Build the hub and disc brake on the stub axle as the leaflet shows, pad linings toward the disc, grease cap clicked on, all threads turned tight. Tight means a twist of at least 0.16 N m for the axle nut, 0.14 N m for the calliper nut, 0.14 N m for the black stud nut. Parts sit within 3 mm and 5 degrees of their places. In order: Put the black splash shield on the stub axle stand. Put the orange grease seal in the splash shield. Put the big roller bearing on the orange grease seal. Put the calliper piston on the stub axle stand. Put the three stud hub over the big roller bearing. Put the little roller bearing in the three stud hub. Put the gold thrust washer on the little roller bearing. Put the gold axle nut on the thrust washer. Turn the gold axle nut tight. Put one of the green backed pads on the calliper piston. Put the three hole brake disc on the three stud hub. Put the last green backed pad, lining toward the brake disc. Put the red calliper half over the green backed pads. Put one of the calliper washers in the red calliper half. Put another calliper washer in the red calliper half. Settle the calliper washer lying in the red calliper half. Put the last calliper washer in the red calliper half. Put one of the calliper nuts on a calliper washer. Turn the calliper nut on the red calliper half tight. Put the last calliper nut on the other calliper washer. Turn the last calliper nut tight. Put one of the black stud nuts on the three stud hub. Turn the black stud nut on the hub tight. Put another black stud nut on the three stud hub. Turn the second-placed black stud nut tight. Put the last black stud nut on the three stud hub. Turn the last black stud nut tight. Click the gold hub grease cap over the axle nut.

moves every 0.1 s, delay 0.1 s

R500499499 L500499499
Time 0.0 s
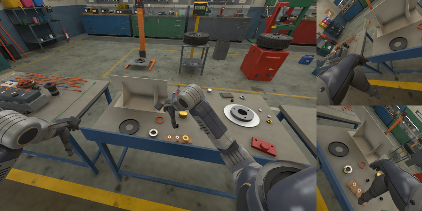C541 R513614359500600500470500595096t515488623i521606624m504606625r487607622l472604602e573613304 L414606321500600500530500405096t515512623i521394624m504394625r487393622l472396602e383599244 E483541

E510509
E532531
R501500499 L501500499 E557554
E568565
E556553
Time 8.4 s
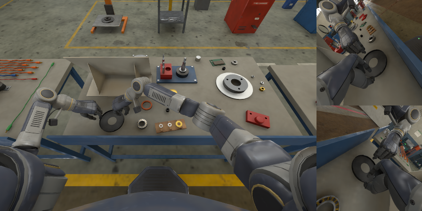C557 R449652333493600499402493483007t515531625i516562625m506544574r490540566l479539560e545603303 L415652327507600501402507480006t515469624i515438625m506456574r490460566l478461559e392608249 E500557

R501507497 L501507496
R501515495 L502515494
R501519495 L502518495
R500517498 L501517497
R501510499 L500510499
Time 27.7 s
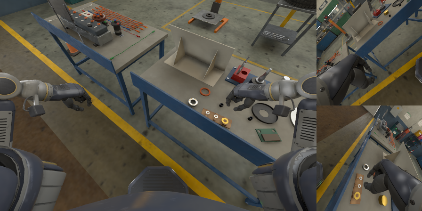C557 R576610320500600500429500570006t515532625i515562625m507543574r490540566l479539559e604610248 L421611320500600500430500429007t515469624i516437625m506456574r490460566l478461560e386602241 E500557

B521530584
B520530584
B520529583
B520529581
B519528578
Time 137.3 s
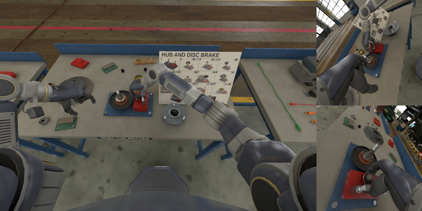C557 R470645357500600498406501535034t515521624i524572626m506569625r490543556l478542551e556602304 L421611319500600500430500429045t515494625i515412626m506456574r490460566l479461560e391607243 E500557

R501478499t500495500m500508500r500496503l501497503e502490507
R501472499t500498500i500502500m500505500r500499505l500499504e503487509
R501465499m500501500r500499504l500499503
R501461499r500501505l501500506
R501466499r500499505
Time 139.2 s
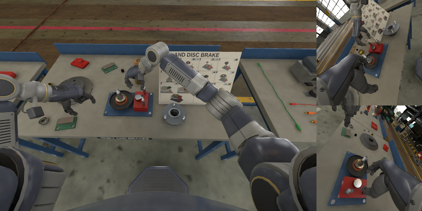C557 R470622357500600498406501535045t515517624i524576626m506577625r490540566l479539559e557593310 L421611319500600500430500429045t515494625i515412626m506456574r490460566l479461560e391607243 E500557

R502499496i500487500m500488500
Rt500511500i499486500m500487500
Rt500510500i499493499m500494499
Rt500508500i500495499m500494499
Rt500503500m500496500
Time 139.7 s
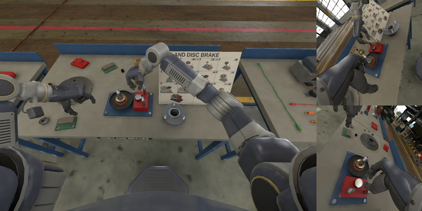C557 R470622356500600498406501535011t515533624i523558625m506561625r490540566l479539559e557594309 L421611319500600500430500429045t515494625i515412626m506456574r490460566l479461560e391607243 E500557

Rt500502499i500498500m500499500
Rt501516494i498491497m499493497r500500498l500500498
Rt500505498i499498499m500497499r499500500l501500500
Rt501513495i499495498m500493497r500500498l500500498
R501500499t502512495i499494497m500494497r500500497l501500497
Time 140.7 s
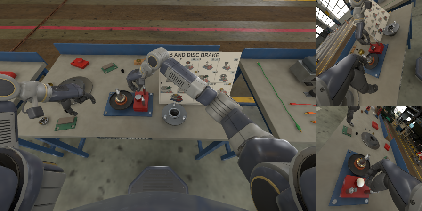C557 R470628356500600498406501535003t515539624i524557625m506556625r490540565l479539558e557596308 L421611319500600500430500429045t515494625i515412626m506456574r490460566l479461560e391607243 E500557

R501517499e501504497
R501517499
R501517499
R501516499
R501515499
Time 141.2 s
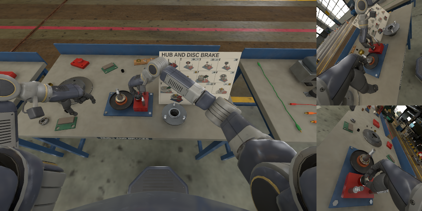C557 R470638356500600498406501535005t515537624i524557626m506557625r490540566l478539559e557599306 L421611319500600500430500429045t515494625i515412626m506456574r490460566l479461560e391607243 E500557

R501508499
hold
Ri500501500
hold
R502504499
R502506498i500501500
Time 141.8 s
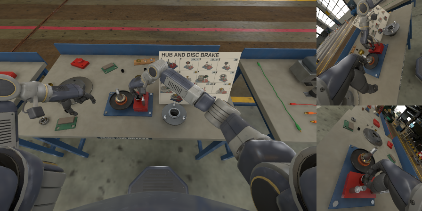C557 R470640356500600498406501535006t515536624i524557625m506557625r490540566l478539559e557601305 L421611319500600501430500429045t515494625i515412626m506456574r490460566l479461560e391607243 E500557

R502509497
R502510498
R503510499i500502501
R502510500
R501510500
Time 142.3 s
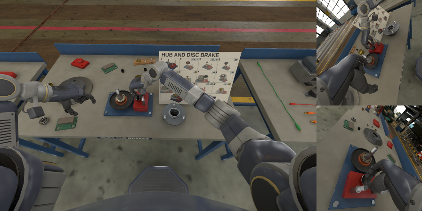C557 R470641356500600498406500535006t515536624i523556625m506557625r490540566l478539559e557601305 L421611319500600501430500429045t515494625i515412626m506456574r490460566l479461560e391607243 E500557

R501510499
R501509498t500502500i501503501m501502501
R501510498
R501510497
R502509497
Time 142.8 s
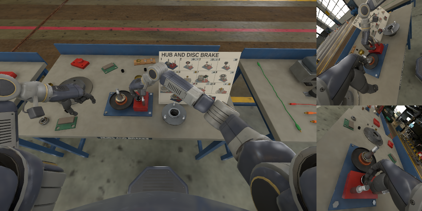C557 R470643357500600498406500535005t515536625i524556625m507556625r490540566l478539559e556602305 L421611319500600501430500429045t515494625i515412626m506456574r490460566l479461560e391607243 E500557

R502510497
R502511498i500503501m500502501
R502512498
Rm500502501
R501513498i501503501m500502501
hold
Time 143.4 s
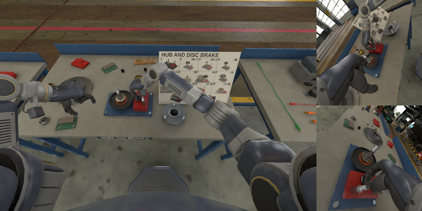C557 R470643357499600499406500535005t515537624i523557625m507557625r490540566l478539559e556602305 L421611319500600501430500429045t515494625i515412626m506456574r490460566l479461560e391607244 E500557

hold
R500499499t500491500i500512501m500511501
R501496498t500480499i502522500m499522500
R500483498t500478499i500525498m499524499
R501469497t500487500i499510499m500511499
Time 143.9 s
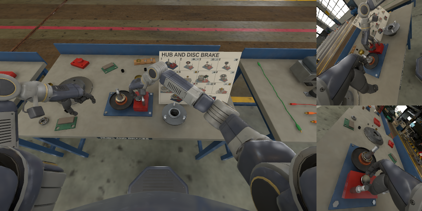C557 R470642356501600497406502535034t515524624i525573626m506573626r490540566l478539559e557601304 L421611319500600500430500429045t515494625i515412626m506456574r490460566l479461560e391607243 E500557

R502461498500500500500t500496500i499500500m501500500
R502464499
R500471499m500497500
R500480499i500499500
R501489499
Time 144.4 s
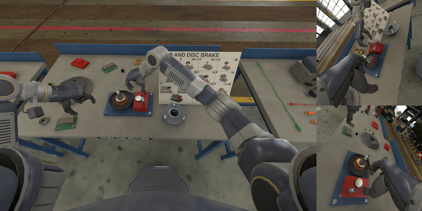C557 R470625356501600497406501535046t515516624i524577625m507577625r490540566l478539559e557596308 L421611319500600501430500429045t515494625i515412626m506456574r490460566l479461560e391607243 E500557

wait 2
R501500499
hold
Lt500502500i501497500m500500504
Lt500508500i503491500m499496522
Lt500514499i506486499m498473543
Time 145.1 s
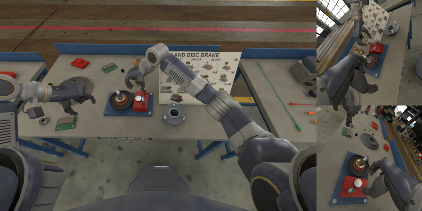C557 R470623356501600497406502535045t515516624i524577625m506577625r490540566l478539559e556594309 L421611319500600500430500429045t515494625i515412626m506456575r490460566l479461560e391607243 E500557

Lt500515499i506489500m500448544
Lt500511498i505491499m501445526
Lt500505499m502464507
Lm501484500
Li501499500
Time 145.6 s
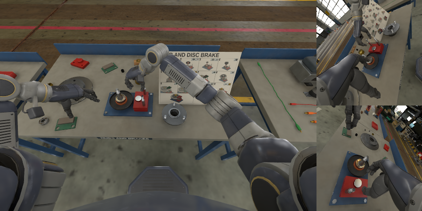C557 R470623356501600497406502535045t515516624i524577625m506577625r490540566l478539559e556594309 L421611319500600500430500429096t515512623i523395624m506399626r490460566l479461560e391607243 E500557

hold
hold
R502495499498504500500t500504500i500496500m500496500e501495503 L509500501497496499500t500491501i500503501m500504499
R503491499495510501500i500495500m500495500 L518500503495491498500t500484501i500512501m500512499
R508490499491516502500t500504500i500495500 L527500505491485497500t500485501i500514501
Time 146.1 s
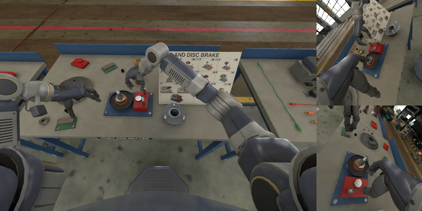C557 R470622356501600495408502539041t515518624i524575625m506575625r490540566l478539559e557594309 L424611319501600497433499426095t515507624i524396625m506397625r490460566l479461560e391607244 E500557

R514492497487522503500t500503500i500498500 L534500507488480495500t500488500i500511500m500513500
R521495495485526503500t501519496i499491498m500492497r500501498l501500498 L536500508486476495500t500486500i500510500m500513501
R527498493484528503500t500503500i500497500m500498500r500501500l501500500 L536500507485474494500t500486500i500511500m500513501
R533503490484529503500t501515496i499492498m500492498r500500498l500500499 L534500506484472494500t500487500i500511500m500512500
R536506489484529503500t499491502i501505501m500504502r500500501l500500501e523516484 L532501506484472494500i500511500m500512500e504494531
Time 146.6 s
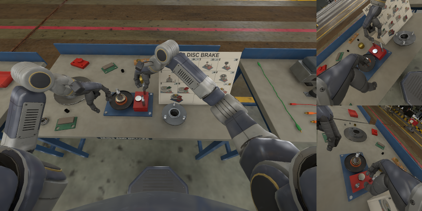C557 R480619353488595472434513574023t516530623i523567625m506568624r490541565l479539559e562597307 L441611322516596477467483407051t515484624i524417626m506418626r490460566l479461560e391605257 E500557

R537508488484528503500 L531501506484472493500t500498500i500507500m500506500e505493529
R536510489484528503500 L530501505484472493500t500498500i500506500m500505500e501487526
R533510489483528503500 L529501505484472494500t500496499i500503499m500503499e501486526
R530509490483528502500 L528501505484472494500t501481495i499510498m500510497r500499498l500500498e501485525
R529509490484529502500 L528501505484472493500t500494499i500504499m500504499r500499500l500501500e504488524
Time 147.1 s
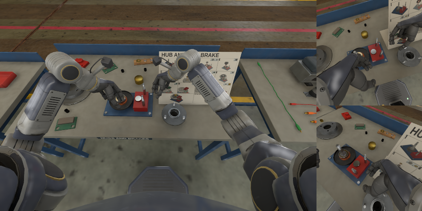C557 R497624347463583458478536591034t515522624i524571625m506571625r490540566l479539559e572607296 L458612326543583464512455411033t515476624i524428625m506429625r490460566l479461560e392600272 E500557

R529508490484529503500 L528501504484472493500t500505501i500499501m500498501r500500501e504487522
R529508489483528503500 L530502503484473494500e509491522
R530509489484528503500 L530501504484473494500e515499521
R530509489484528503500 L530502504484472494500e519506518
R529509488484528503500 L530503503484472494500e521508516
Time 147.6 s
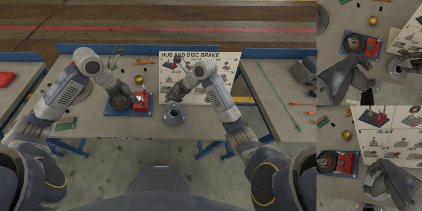C557 R512628342436567463522562575034t515522624i524572625m506571625r490540566l479539559e576615284 L475612329569566470543429444033t515477624i523429626m506429625r490460566l478462560e396595284 E500557

R530509488484528503500 L530506503484472494500e521510512
R531510487483528503500 L529509503484473494500e521512509
R532510486483529503500 L527513502486475494500e519514504
R533510486484528502500 L524517502489479495500
R533509486485526502500 L520523501493488497500
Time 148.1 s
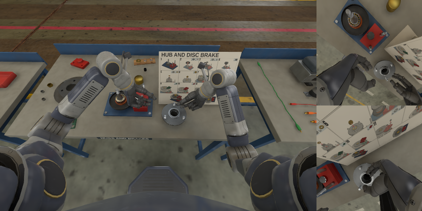C557 R528633336417554485548582532034t515522624i524572625m506571625r490540566l479539559e576622271 L491617332585552492551415491033t515477624i523429626m506429625r490460566l478462560e407601290 E500557

R532509486486524502500 L517528502
R526508488489518502500 L513532501
R518506491493511501500 L508533500
R510503495497506500500 L503529500
L500522500
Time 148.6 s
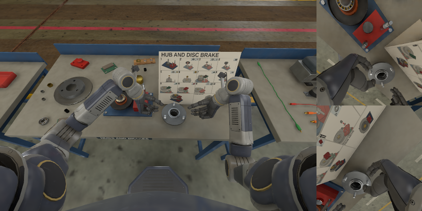C557 R542637331413550504550587498034t515522624i524572625m506571625r490540566l479539559e573626262 L498633333587550495550413498033t515477624i523429626m506429625r490460566l478462560e413609286 E500557

L499512499
R499499499500499500500
hold
hold
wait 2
R499499500
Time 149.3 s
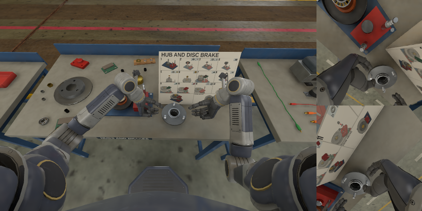C557 R542637331414550504550587498034t515522624i524572625m506571625r490540566l479539559e573626262 L498638333586550496550413497033t515477624i523429626m506429625r490460566l478462560e414611284 E500557

hold
hold
hold
R498507499 L500507499
R497515499 L500515500
R496521499 L500521500
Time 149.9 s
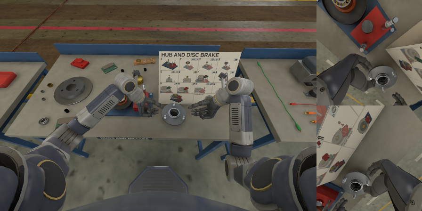C557 R542638332414550504550587498034t515522624i524572625m506571625r490540566l479539559e572627261 L498639333586550496550413497033t515477624i523429626m506429625r490460566l478462560e414612283 E500557

R495524499 L502523500
R492519500 L506519500
R488512500 L511512499
R486506500 L513506499
R486502499 L513502498500499500500
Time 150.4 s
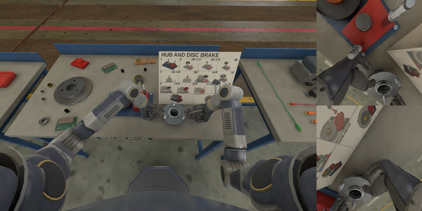C557 R538649332413550504550587498034t515522624i524572625m506571625r490540566l479539559e569628258 L501649334587550496550413497033t515477624i523429626m506429625r490460566l478462560e417615281 E500557

R491499499 L508499498
hold
L500499499
hold
Rt500505500i500496500m500495500 Lt500496500i500505500m500504500
Rt500506500i500495500 Lt500495500i500506500m500505500
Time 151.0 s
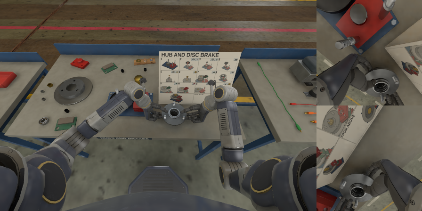C557 R534649332414550504550587498034t515522624i524571625m506571625r490540566l479539559e568629257 L505650333587550496550413498033t515477624i523429626m506429625r490460566l478462560e419615282 E500557

Ri500495500m500494500 Li500506500m500505500
Rt500505500i500495500m500494500 Lt500496500i500506500m500505500
Rt500504500i500495500m500495500 Lt500497500i500506500m500505500
Rt500504500i500495500m500494500 Lt500497501i500506500m500505500
Rt500504500i500495500m500494500 Lt500497500i500507499m500505500
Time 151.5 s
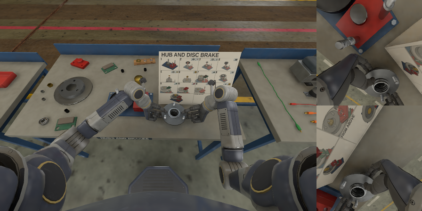C557 R534649332414550504550587498017t515530624i524563625m506562626r490540566l479539559e568629257 L505650333587550496550413498018t515471624i523439626m506437625r490460566l478462560e419615282 E500557

Rt500504500i500494500m500499499 Lt500496500m500505500
Rt500504500i499499500 Lt500494500i500501500m500505500
Rt500504500 Lm500501500
Rt500505500 Lt500499499i500503499m500502499
Rt502516494i498487496m499491496r500500499l500500499 Lt501482493i498513495m499511495r500500498l501499499
Rt504533483i497478491m499482491r500500497l500500497 Lt504465482i496522490m499520489r500500497l501499497
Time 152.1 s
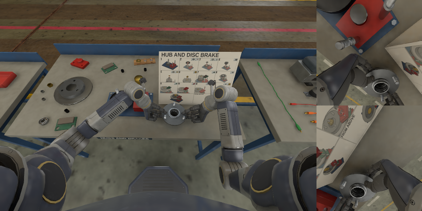C557 R534649332414550504550587498011t515536625i524562626m507562625r490540566l479539559e568629257 L505650333587550496550413498010t516466625i524441626m506441626r490460566l478462560e419615282 E500557

R500500499t507544471i495472486m498475486l501500497 Lt506456472i494527486m498525484r500500497
Ri494473487r500500497 Lt507457473i492525487m500524485r500500497l501500497
Rr500500497l501501498 Lt506458474i491525487r500500497
Rl500500498 Lt506460475i493526486r500500497l500500498
Ri494473487r500500497l500500498 Lr500500497l500500498
